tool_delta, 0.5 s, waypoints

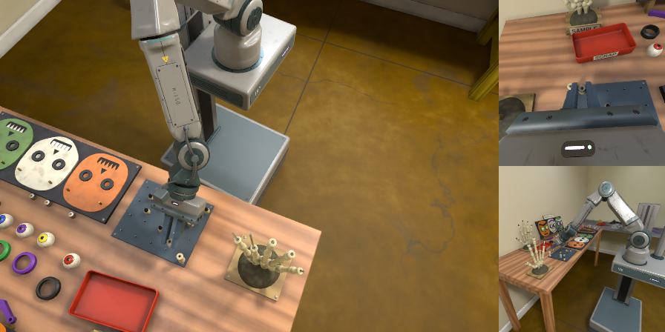R -159 793 229, -25 71 -66, -93 3 37, 15. Base. Camera 871, 3 88 48, 100 -3 0

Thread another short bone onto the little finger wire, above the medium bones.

R531426409514500514485 B500500500
